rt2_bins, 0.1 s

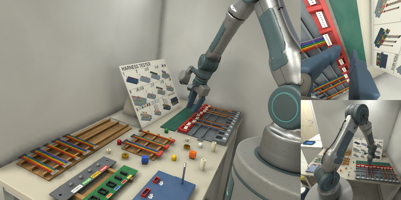R 434 -377 72, 25 -15 -96, 77 -57 29, 28. Base. Camera 165 756 466, 38 -87 -31, -90 -42 8

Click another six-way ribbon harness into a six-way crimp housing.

0 138 148 129 128 129 149 175 128 128 128
